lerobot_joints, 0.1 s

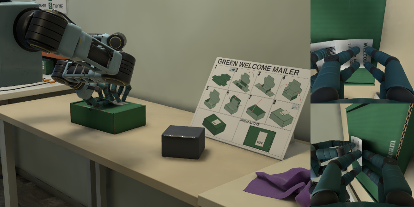R joints 63 2 -99 96 8 -88 -84, 478 103 107, 81 9 -58, -58 -6 -81, 0, tips 19 -7 130, 19 7 130, -19 6 131, -19 -7 131. L joints 73 21 -79 70 74 -89 -127, 554 110 100, -1 1 -100, 99 11 -1, 8, tips 19 12 131, 19 -12 131, -19 -13 131, -19 12 131. Torso joints 723. Base. Camera -565 -1401 524, 64 73 -23, 75 -66 -1
{"right_j1.pos": 63.3, "right_j2.pos": 2.1, "right_j3.pos": -99.3, "right_j4.pos": 96.2, "right_j5.pos": 7.6, "right_j6.pos": -87.6, "right_j7.pos": -83.7, "right_grip.pos": 0, "right_thumb_x.pos": 18.6, "right_thumb_y.pos": -7.5, "right_thumb_z.pos": 130.4, "right_index_x.pos": 18.6, "right_index_y.pos": 6.6, "right_index_z.pos": 130.0, "right_middle_x.pos": -18.6, "right_middle_y.pos": 5.5, "right_middle_z.pos": 130.6, "right_ring_x.pos": -18.6, "right_ring_y.pos": -7.5, "right_ring_z.pos": 130.6, "left_j1.pos": 73.0, "left_j2.pos": 21.4, "left_j3.pos": -79.3, "left_j4.pos": 69.6, "left_j5.pos": 73.6, "left_j6.pos": -89.0, "left_j7.pos": -126.8, "left_grip.pos": 7, "left_thumb_x.pos": 18.9, "left_thumb_y.pos": 12.5, "left_thumb_z.pos": 131.1, "left_index_x.pos": 18.6, "left_index_y.pos": -12.1, "left_index_z.pos": 131.1, "left_middle_x.pos": -18.6, "left_middle_y.pos": -12.5, "left_middle_z.pos": 130.9, "left_ring_x.pos": -18.6, "left_ring_y.pos": 12.2, "left_ring_z.pos": 130.6, "t1.pos": 722.8, "forward.pos": 0.0, "left.pos": 0.0, "turn_left.pos": 0.0}

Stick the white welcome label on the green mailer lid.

{"right_j1.pos": 63.2, "right_j2.pos": 2.2, "right_j3.pos": -99.3, "right_j4.pos": 96.0, "right_j5.pos": 7.7, "right_j6.pos": -87.4, "right_j7.pos": -83.7, "right_grip.pos": 0, "right_thumb_x.pos": 18.6, "right_thumb_y.pos": -5.1, "right_thumb_z.pos": 129.9, "right_index_x.pos": 18.6, "right_index_y.pos": 4.4, "right_index_z.pos": 129.1, "right_middle_x.pos": -18.6, "right_middle_y.pos": 0.7, "right_middle_z.pos": 128.8, "right_ring_x.pos": -18.6, "right_ring_y.pos": -3.5, "right_ring_z.pos": 129.3, "left_j1.pos": 72.6, "left_j2.pos": 21.5, "left_j3.pos": -81.1, "left_j4.pos": 69.1, "left_j5.pos": 73.8, "left_j6.pos": -86.9, "left_j7.pos": -126.8, "left_grip.pos": 8, "left_thumb_x.pos": 18.9, "left_thumb_y.pos": 12.6, "left_thumb_z.pos": 131.2, "left_index_x.pos": 18.6, "left_index_y.pos": -12.2, "left_index_z.pos": 131.3, "left_middle_x.pos": -18.6, "left_middle_y.pos": -12.5, "left_middle_z.pos": 130.9, "left_ring_x.pos": -18.6, "left_ring_y.pos": 12.5, "left_ring_z.pos": 130.7, "t1.pos": 723.5, "forward.pos": -0.1, "left.pos": -0.1, "turn_left.pos": 0.0}
